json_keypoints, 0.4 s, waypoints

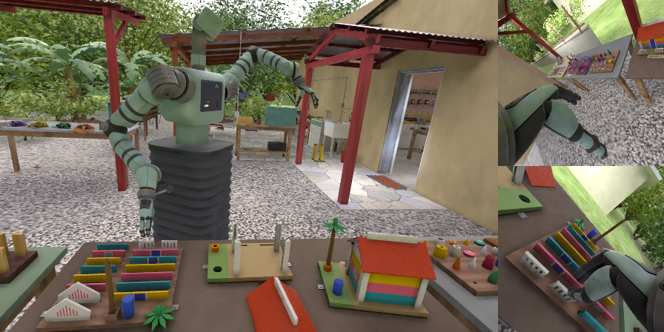R 68 -416 786, 0 0 -100, 49 -87 0, 18, tips 13 24 104, 18 54 106, 4 55 105. L 433 355 1231, 0 0 -100, -100 0 0, 81, tips 13 10 103, 18 -89 104, 3 -90 105. Base. Camera 679 -1042 1280, -35 90 -27, 92 38 6
{"right": {"points": [68.0, -416.3, 905.9, 58.3, -399.9, 785.9, 76.9, -432.7, 785.9], "thumb": [12.7, 24.2, 104.4], "index": [17.7, 54.2, 105.6], "middle": [3.5, 54.7, 105.4]}, "left": {"points": [432.6, 354.5, 1351.2, 382.7, 354.5, 1231.0, 483.3, 354.6, 1231.4], "thumb": [12.7, 10.3, 103.3], "index": [17.8, -89.0, 104.3], "middle": [3.4, -89.5, 105.2]}, "base": [0.0, 0.0, 0.000]}

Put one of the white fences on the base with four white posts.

{"right": {"points": [68.0, -415.4, 879.8, 60.4, -402.6, 759.8, 74.9, -428.1, 759.8], "thumb": [12.8, 29.0, 104.5], "index": [17.7, 48.7, 105.6], "middle": [3.5, 50.2, 105.4]}, "left": {"points": [432.8, 354.4, 1351.2, 382.8, 354.4, 1231.1, 483.4, 354.5, 1231.3]}}
